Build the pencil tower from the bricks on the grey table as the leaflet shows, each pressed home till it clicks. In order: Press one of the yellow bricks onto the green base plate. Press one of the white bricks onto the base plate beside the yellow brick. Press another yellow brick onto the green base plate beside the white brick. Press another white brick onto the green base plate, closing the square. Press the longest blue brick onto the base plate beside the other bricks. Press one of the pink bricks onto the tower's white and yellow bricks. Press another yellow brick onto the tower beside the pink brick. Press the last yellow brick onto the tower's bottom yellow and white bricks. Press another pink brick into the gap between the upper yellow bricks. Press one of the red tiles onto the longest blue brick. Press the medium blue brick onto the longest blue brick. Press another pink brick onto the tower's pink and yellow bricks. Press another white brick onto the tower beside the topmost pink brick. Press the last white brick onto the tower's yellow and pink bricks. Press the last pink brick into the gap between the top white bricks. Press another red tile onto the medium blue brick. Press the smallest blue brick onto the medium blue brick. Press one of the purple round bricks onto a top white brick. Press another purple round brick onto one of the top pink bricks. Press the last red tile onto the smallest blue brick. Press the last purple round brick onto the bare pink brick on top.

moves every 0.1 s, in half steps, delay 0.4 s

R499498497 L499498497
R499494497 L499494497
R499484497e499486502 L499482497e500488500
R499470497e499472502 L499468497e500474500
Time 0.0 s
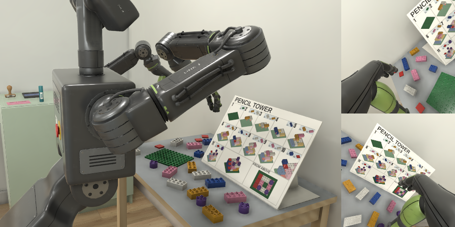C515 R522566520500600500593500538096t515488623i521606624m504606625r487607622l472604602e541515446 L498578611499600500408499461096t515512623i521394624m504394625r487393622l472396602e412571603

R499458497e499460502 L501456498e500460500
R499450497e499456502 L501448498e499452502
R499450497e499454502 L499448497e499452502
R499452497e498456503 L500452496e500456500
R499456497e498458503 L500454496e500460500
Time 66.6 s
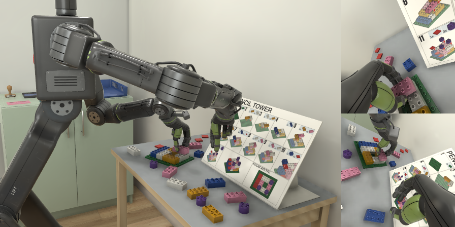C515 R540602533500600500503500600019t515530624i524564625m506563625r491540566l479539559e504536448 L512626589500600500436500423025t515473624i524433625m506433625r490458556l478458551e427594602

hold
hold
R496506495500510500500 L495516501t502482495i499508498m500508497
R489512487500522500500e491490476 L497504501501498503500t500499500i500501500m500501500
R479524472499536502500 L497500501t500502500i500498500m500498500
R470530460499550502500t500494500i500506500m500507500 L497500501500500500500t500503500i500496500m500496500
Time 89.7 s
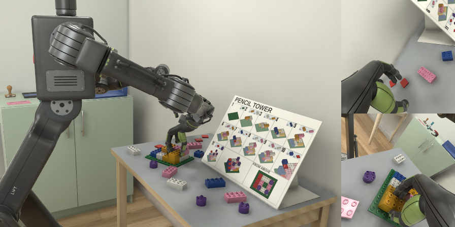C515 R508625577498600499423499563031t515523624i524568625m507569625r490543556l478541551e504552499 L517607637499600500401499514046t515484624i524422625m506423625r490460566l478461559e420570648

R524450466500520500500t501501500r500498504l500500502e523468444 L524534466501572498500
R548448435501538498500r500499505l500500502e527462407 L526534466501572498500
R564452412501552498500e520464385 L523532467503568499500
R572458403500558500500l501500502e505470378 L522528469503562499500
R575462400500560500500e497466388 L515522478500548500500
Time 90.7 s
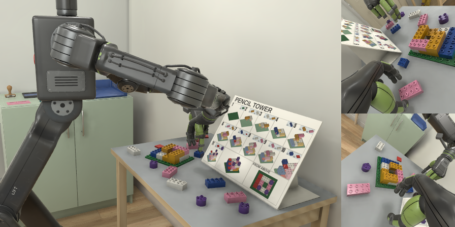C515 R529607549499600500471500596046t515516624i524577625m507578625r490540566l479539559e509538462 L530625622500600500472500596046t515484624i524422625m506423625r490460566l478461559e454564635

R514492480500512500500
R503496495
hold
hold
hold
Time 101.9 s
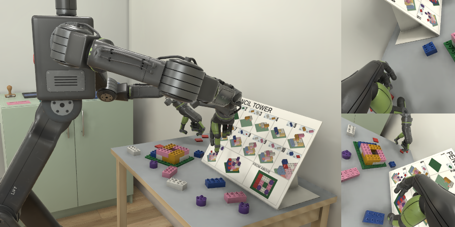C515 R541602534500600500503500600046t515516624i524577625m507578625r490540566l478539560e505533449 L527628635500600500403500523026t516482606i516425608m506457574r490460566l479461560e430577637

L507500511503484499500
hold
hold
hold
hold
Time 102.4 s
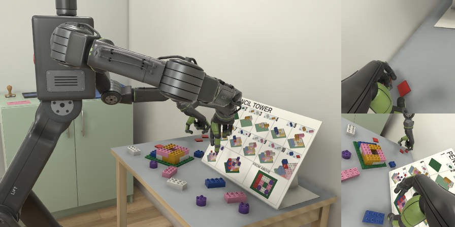C515 R541602534500600500503500600046t515516624i524577625m507578625r490540566l478539560e505533449 L534631646500600500402500480026t516482606i516425608m506457574r490460566l479461560e435579632

hold
L499496497
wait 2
L498498499
hold
L500500500
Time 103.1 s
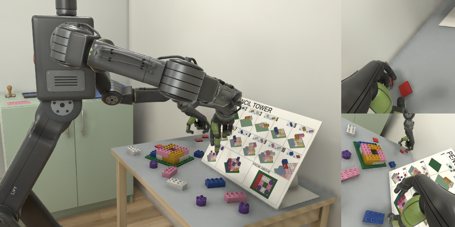C515 R541602534500600500503500600046t515516624i524577625m507578625r490540566l478539560e505533449 L534631646500600500402500480026t516482606i516425608m506457574r490460566l479461560e435579632

L503512499
L507526499499498502500
L504532500
L500530500
L498524499
L498516499
L498506499
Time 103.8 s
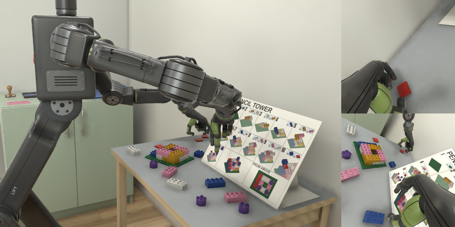C515 R541602534500600500503500600046t515516624i524577625m507578625r490540566l478539560e505533449 L535636646499600500402499479026t516482606i516425608m506457574r490460566l479461560e438579630

hold
hold
L498496499
L498492499t500496500i500505500
hold
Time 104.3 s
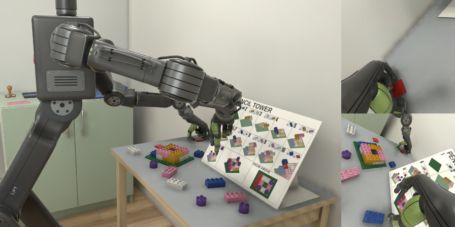C515 R541602534500600500503500600046t515516624i524577625m507578625r490540566l478539560e505533449 L535640646499600500402499479026t516482606i517425607m506457574r490460566l479461560e438579629

Li501505500
Lt501498500i501505500
Lt501498500i501505500
Lt500497500i500505500
L498496499t500496500i500505500
Lt500499500i500501500
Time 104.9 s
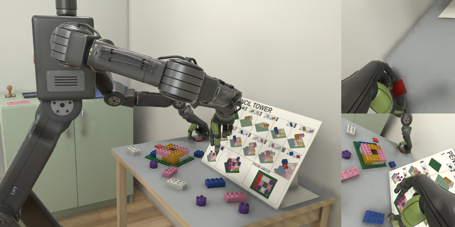C515 R541602534500600500503500600046t515516624i524577625m507578625r490540566l478539560e505533449 L535639646499600500402499479019t516478606i517431607m506457574r490460566l479461560e438579629

Lt501496499i501504498m500500498r500499498l500500498
Lt500496498i501505497m500500497r500500497
Lt500494498i501507497m500500497r500500497l501500497
Lt500494497i501508497m500500497r500500497
Lt500493497i501509497m500500497r500500497l501499498
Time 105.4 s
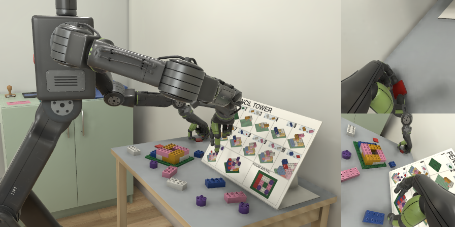C515 R541602534500600500503500600046t515516624i524577625m507578625r490540566l478539560e505533449 L535639646499600500402499479016t517476607i517434608m506457574r490460566l479461559e438579630

Lm500500497r500500497l500500498
hold
L498496499t500492497i502510496m500500497r500500497l500500498
L497478498
L491460492500498500500m500500497r500499498l500499498
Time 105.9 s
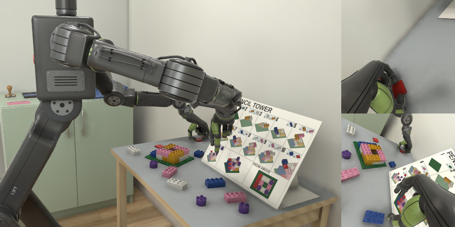C515 R541602534500600500503500600046t515516624i524577625m507578625r490540566l478539560e505533449 L535639646499600500402499479015t517475607i517434608m506457569r490460561l479460555e438579630

L465452464500488500500
L438456430500476500500t500492496m500499498r500499499l500499498
L421464409500470500500
L412470399500466500500m500499498r499499499l500499499
L410474396499466502500
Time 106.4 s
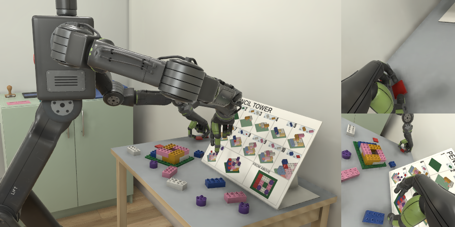C515 R541602534500600500503500600046t515516624i524577625m507578625r490540566l478539560e505533449 L534633645499600500403499478015t517476608i518434608m506457565r490459558l479460553e434581630

L412474397499466502500e449534436
L413476395501464503500r500499499e455530430
L412476397501464503500
L414476400499466502500e464520429
L420480406499470502500e473512450
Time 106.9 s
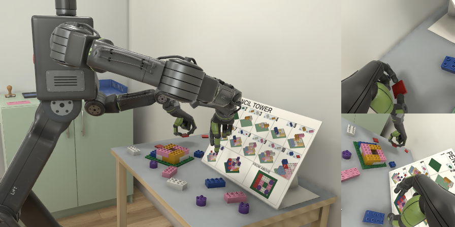C515 R541602534500600500503500600046t515516624i524577625m507578625r490540566l478539560e505533449 L510624617500600500414499448016t517475607i518434608m506455563r490458557l478458551e415592617

L437496425499476502500e479506460
L455512449499482502500e480504463
L476526473499488502500e483502477
L492532491
L498522499
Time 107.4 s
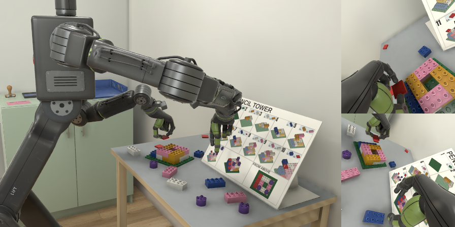C515 R541602534500600500503500600046t515516624i524577625m507578625r490540566l478539560e505533449 L489619593499600500433499426016t517475607i518434608m506455562r490458556l478458551e406596601

hold
hold
hold
hold
hold
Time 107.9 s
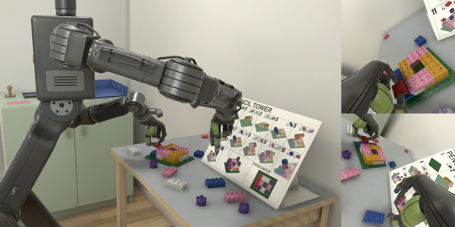C515 R541602534500600500503500600046t515516624i524577625m507578625r490540566l478539560e505533449 L486625589499600499437499423016t517475607i518434608m506455562r490458556l478458551e403596598

L498498503
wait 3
L497504501498500496500
L495510501496502495500e490498522
L495516501e496496528
L497518501e503496523
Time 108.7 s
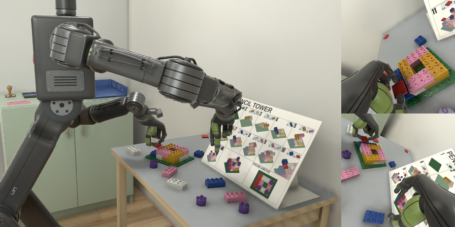C515 R541602534500600500503500600046t515516624i524577625m507578625r490540566l478539560e505533449 L486625589499600499437499423016t517475607i518434608m506455562r490458556l478458551e403596599

L500514500
L501510498
L501504498
hold
hold
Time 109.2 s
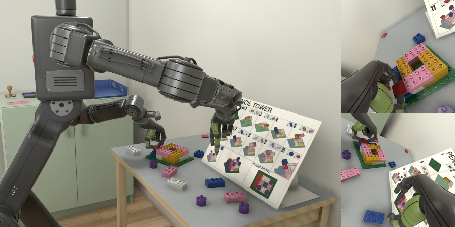C515 R541602534500600500503500600046t515516624i524577625m507578625r490540566l478539560e505533449 L486629590500600498436498423016t517475607i518434608m506455562r490458556l478458551e401595603

L498500499
L498502499500498500500
L498502499
L497502501
L497504501
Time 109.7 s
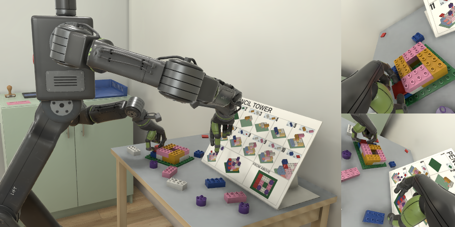C515 R541602534500600500503500600046t515516624i524577625m507578625r490540566l478539560e505533449 L486630589501600498436498423016t517475607i518434608m506455562r490458556l478458551e402595603

L497504501
L497502501
hold
hold
Lt500496498i501505498
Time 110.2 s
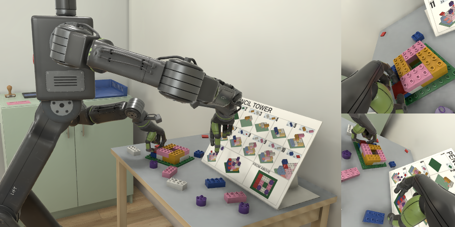C515 R541602534500600500503500600046t515516624i524577625m507578625r490540566l478539560e505533449 L486631589501600498437499423016t517475607i518434608m506455562r490458556l478458551e401595603

L499500502t500500501i500501500
Lt500502500i500498500
L499498502t499505500i499495500
L494494503503500502500t499507501i499492500m500501503r500501502l500501501
L488488505505498503500t500496499i500505499m500501512r500502510l501503509
Lt501486499i501512500
L496496500501500503500t501487498
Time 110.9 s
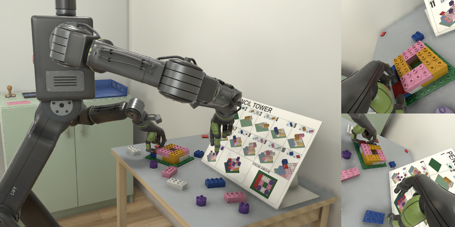C515 R541602534500600500503500600046t515516624i524577625m507578625r490540566l478539560e505533449 L486631589500600498437498423021t517479608i517430608m506455563r490458556l478458551e401596603

Lt501491499
Lt500503499i501502498
Lt500498497i501508495m500500498r500500498l500499498
Lt500501500i500501500m500500501r500501500l500499500
Lt500498501m500500501r500500501
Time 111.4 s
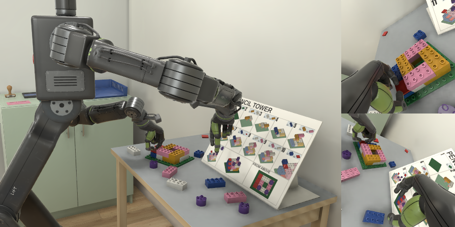C515 R541602534500600500503500600046t515516624i524577625m507578625r490540566l478539560e505533449 L485630590498600500437499422004t518467606i518440608m506457574r490460566l479461560e402596602

Lt500500501i500499501m500500501r500500501l500500501
Lt501492496i502507496m500500497r500499498l500500498
Lt500498500i500499500m500499500r501500500l500501500
L497508501m500500501r500500501
L495516501
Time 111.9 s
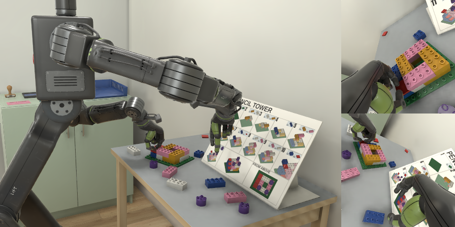C515 R541602534500600500503500600046t515516624i524577625m507578625r490540566l478539560e505533449 L485630590498600500437499422002t518467606i519443607m506457574r490460566l478460560e402596602

L495520501501500503500i499498501
L493522501t500502501
L492518502i499498502
Lt500502502i499497503
Li499497504
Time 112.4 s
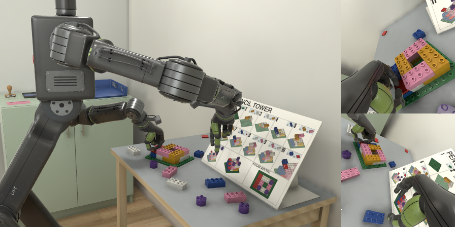C515 R541602534500600500503500600046t515516624i524577625m507578625r490540566l478539560e505533449 L485632590498600500437499422000t518464605i519443606m506457575r490460566l478461560e401596602

Li499496505
R499498502500502500500 L492514502t499502503i498496505
R499502502500510500500 L495504501499500502500i498495505
R498508499498520499500 L497490501500500500500t499503503i498495505
R498516496498534499500 L499482502i498494505
R497524494500548500500 L500476504t500501500
R495528493500556500500e490514485 L507476516500506500500t500499499i500501498e510496522
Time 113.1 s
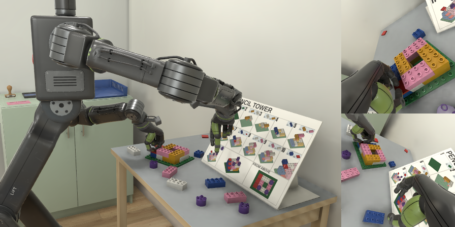C515 R541603534499600500508500600046t515516624i524577625m507578625r490540566l478539560e505533449 L485631590498600500437499422001t517465607i518442608m506457575r490460566l478461560e401596602

R495530493500560500500t500495500i499505500m500505500e479546484 L514476531500514500500t501498499i501503497
R498532492500564500500t500484500i499516500m500516500e478558490 L531468559500524500500i501503497
R499532493500566500500 L546458581498534499500
R501530494501566498500i500509500 L553450597498540499500
R501532494501566498500t500497500 L556446603501544498500
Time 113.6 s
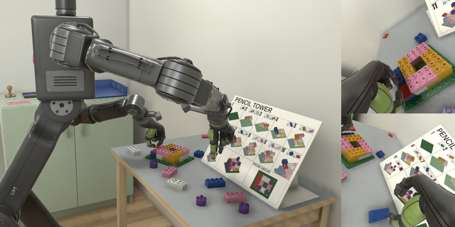C515 R541610532499600499553501585052t515513624i524581625m507581625r490540566l478539560e502536445 L488626594498600501432499427003t517466607i518439609m506457574r490460566l478461560e403595606

R499530493500562500500 L558444604501544498500
R498526492500556500500 L558442604498544499500
R499520493498544499500 L556444599498544499500
R500514496498530499500e501516519 L551450592499540497500
R499506497500514500500 L538460570499530497500
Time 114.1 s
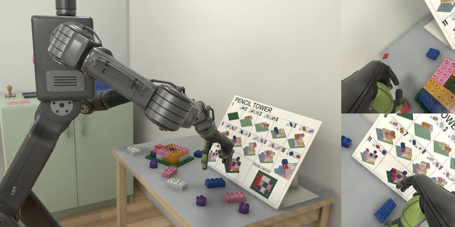C515 R541618530499600500589500545078t515500624i523593626m507593625r490540566l478539560e498551447 L502614618499600501411499454001t518465607i518440608m506457574r490460566l478461560e410585630

R497502498500504500500 L524472546499520497500
R498498496 L511486520500510500500
L502494504500504500500
hold
hold
